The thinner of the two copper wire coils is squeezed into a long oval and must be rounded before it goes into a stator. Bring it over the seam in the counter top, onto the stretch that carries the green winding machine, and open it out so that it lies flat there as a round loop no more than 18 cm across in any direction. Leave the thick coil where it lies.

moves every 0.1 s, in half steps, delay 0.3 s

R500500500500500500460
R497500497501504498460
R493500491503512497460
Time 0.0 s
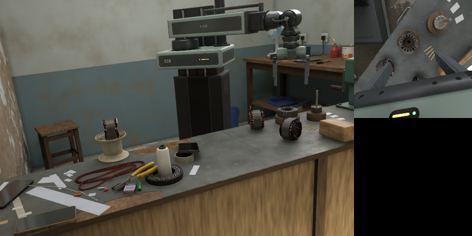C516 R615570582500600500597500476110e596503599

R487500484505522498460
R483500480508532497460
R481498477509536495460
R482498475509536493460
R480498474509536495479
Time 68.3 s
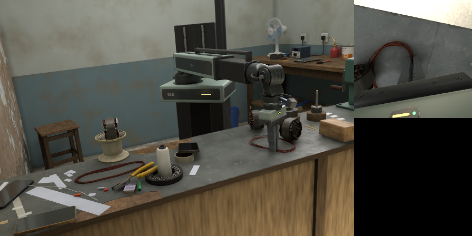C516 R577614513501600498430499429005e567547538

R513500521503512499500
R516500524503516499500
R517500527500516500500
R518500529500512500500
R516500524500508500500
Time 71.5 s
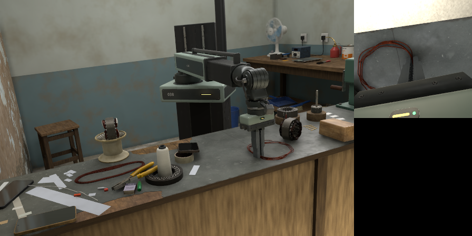C516 R561614503501600498410500456005e554547529

R499500508500528500500
R497500507500528500500
R497500507500528500500
R498500506500528500500
R500500506499530502500
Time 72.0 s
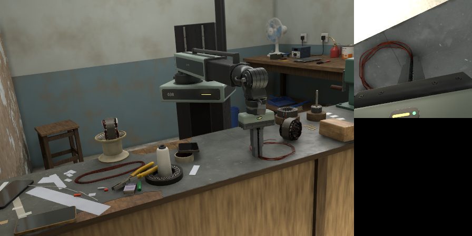C516 R560614505500600498402500481005e553547531

R499500508499530502500
R497500507500528500500
R498500506500522500500
R498500504500514500500
R499500502500508500500
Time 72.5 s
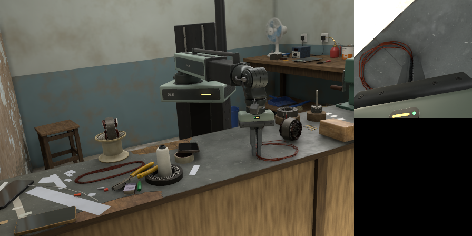C516 R560614507499600497400499505005e554547533

hold
hold
R505500504500494500500
R509500510500486500500
R513500516500478500500
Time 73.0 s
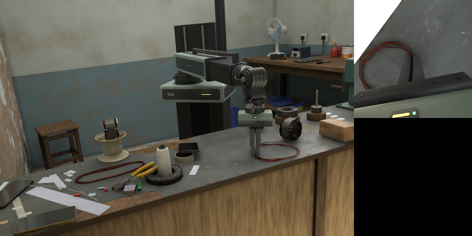C516 R559614508499600498402499520005e553547533

R515500517500474500500
R516500518500470500500
R517500520500470500500
R517500520501470498500
R517500520501472498500
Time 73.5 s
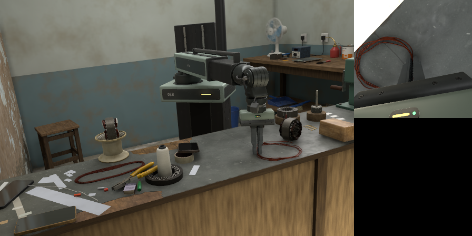C516 R562614511499600497400499506005e555547536

R517500520500472500500
R520500519500474500500
R525500517
R532500516500498500500
R538500514500508500500
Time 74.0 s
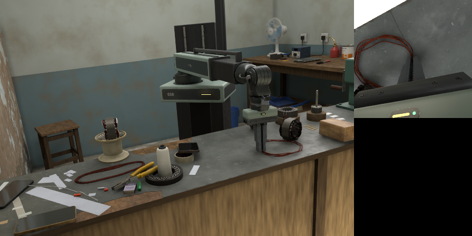C516 R566614516500600497402500479005e558547542

R538500512501512498500
R540500513501514498500
R538500512500514500500
R533500510500512500500
R523500507500510500500
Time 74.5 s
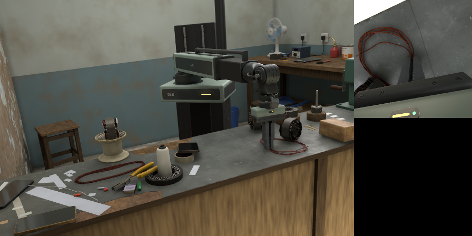C516 R575614520501600497403500477005e566547545

R511500505
hold
R502500501
hold
R498500499
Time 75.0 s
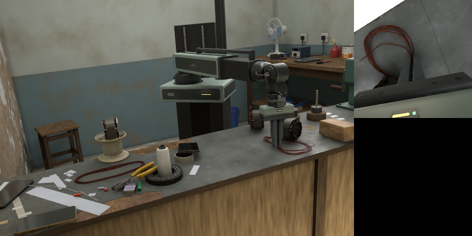C516 R582614522500600497401499487005e572547547

R488500493501498498500
R477500484501494498500
R463500476500490500500
R452500469500488500500
R443500470500484500500
R440500472500482500500
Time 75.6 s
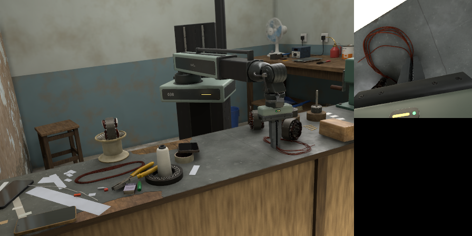C516 R580614521501600497401500485005e570547545

R438500476500482500500
R442500478500482500500
R453500482500484500500
R466500488499488502500
R481500494499494502500
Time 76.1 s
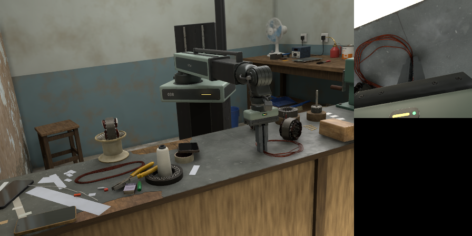C516 R565614513502600498405501470005e556547538

hold
hold
hold
R495500511
R493500523500502500500
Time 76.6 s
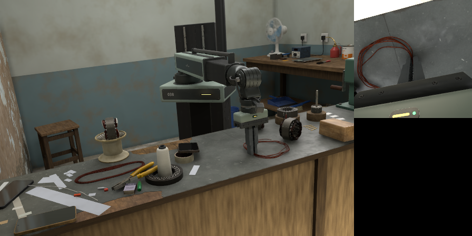C516 R557614510502600498408501462005e550547536

R486500538500506500500
R482500547500506500500
R480500552500506500500
R482500553499506502500
R486500555499508502500
R490500554502510501500
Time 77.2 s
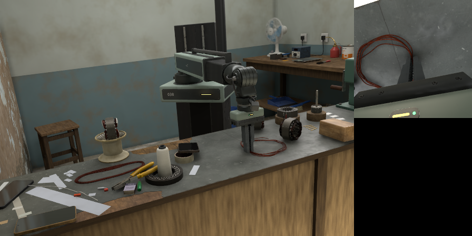C516 R555614516501600498407501464005e547547543

R496500555502512501500
R503500555500514500500
R515500552
R526500546502500501500
R526500535502494501500
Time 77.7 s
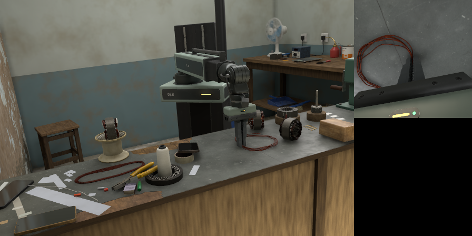C516 R551614532500600497404500473005e545547558

R521500526501488498500
R515500517501484498500
R511500511502480501500
R509500508502478501500
R508500506500478500500
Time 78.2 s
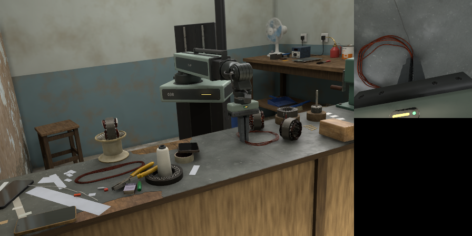C516 R557614543501600497404500472005e549547569

R507500505500482500500
R505500504500488500500
hold
hold
hold
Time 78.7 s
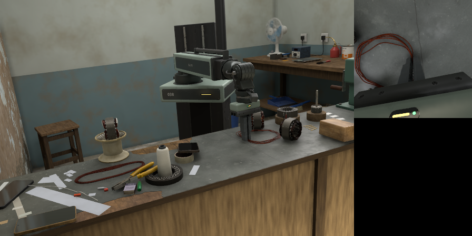C516 R559614545501600497411499455005e550547570

R500500500500500500523
hold
hold
hold
hold
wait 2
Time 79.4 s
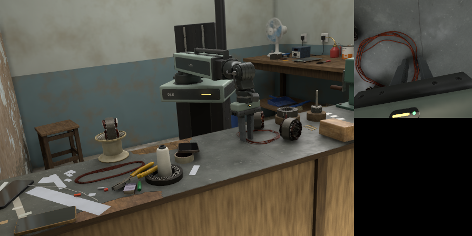C516 R559614546501600497412499453028e551547571

hold
R500500500500500500479
hold
hold
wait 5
R496500500501506498500
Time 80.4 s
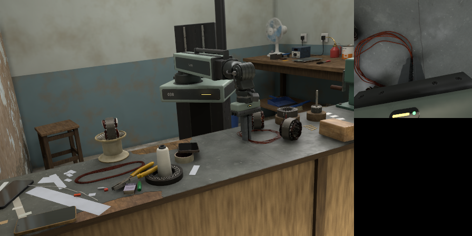C516 R559614546501600497412499453005e551547571

R492500499501514498500
R489500495500524500500
R487500495500532500500
R485500494500534500500
R485500494500534500500
R483500495500536500500
R483500495500536500500
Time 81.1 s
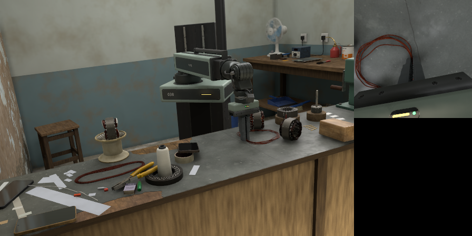C516 R558614545501600498406500465005e549547570

R485500494500534500500
R487500495500534500500
R489500500500534500500
R492500503500534500500
R497500507500534500500
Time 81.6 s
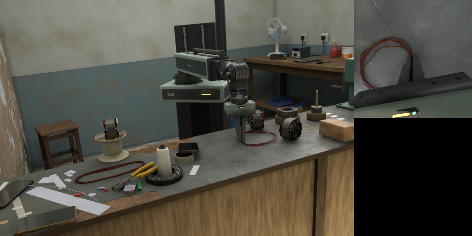C516 R553614544500600498400500497005e546547569

R498500510500536500500
R500500511500536500500
R501500509500534500500
R501500509500534500500
R502500512500532500500
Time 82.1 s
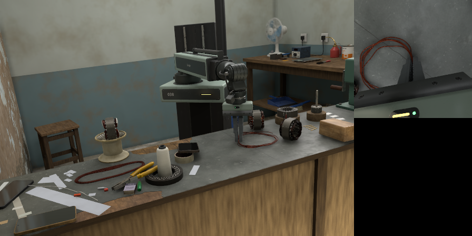C516 R551614544500600498404500528005e545547570

R502500516500528500500
R504500521500520500500
R506500526500504500500
R508500527500490500500
R506500518
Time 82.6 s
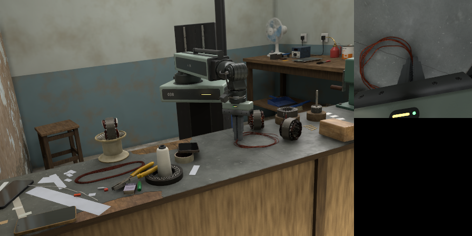C516 R552614548499600498419500559005e545547573

hold
hold
hold
R500500494500506500500
R500500485500514500500
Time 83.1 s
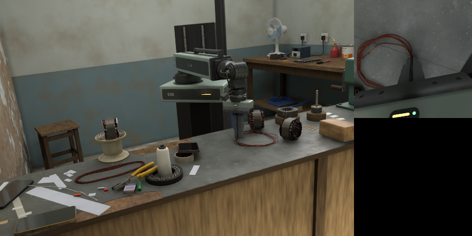C516 R553614553499600498418500558005e546547578

R500500474500522500500
R499500467500530500500
R498500464500532500500
R500500463500532500500
R516500461500526500500
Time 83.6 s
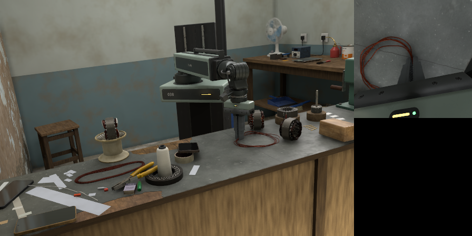C516 R553614549498600498426500567005e546547575

R531500459500520500500
R538500457500518500500
R538500455498516499500
R541500454498516499500
R542500461498512499500
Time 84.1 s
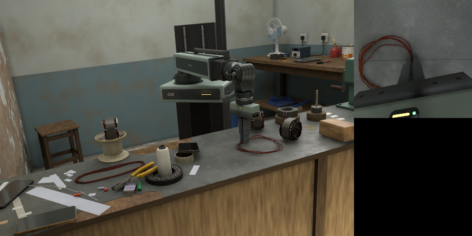C516 R556614539498600499443500582005e550547564

R542500487500496500500
R541500515500478500500
R532500522498470499500
R520500515498468499500
R512500507500466500500
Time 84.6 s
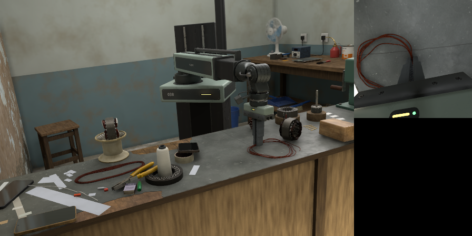C516 R568614530497600499449499586005e560547554

R509500504502466501500
R507500503501468498500
R507500505501468498500
R507500505500468500500
R507500503500468500500
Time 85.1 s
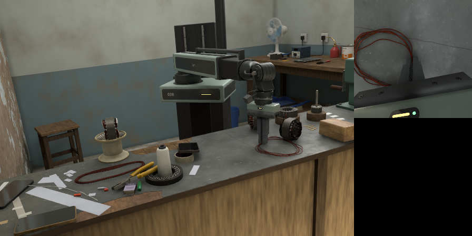C516 R572614533498600498428500569005e564547558

R507500503500468500500
R507500503500466500500
R507500503500466500500
R507500503500468500500
R505500504500474500500
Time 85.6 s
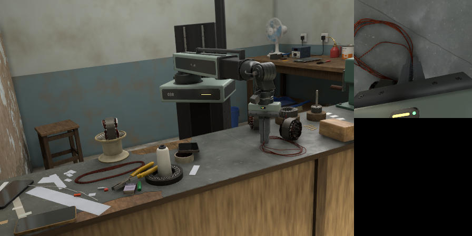C516 R574614534499600497409500542005e565547559

R503500503500482500500
hold
hold
hold
R502500501500492500500
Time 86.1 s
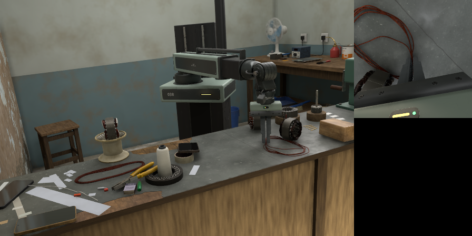C516 R576614535499600497402500520005e566547560

R504500502500486500500
R506500500502484501500
R504500500502484501500
R502500501
R501500503501496498500
hold
